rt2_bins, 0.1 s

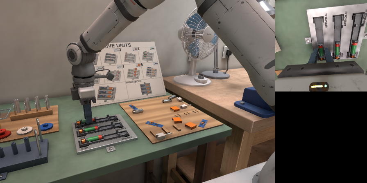R 501 390 875, 0 -1 -100, -100 -6 0, 25. Camera -95 420 1172, 89 -32 -33, -34 -94 0

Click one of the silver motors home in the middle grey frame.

0 129 126 134 128 128 128 198
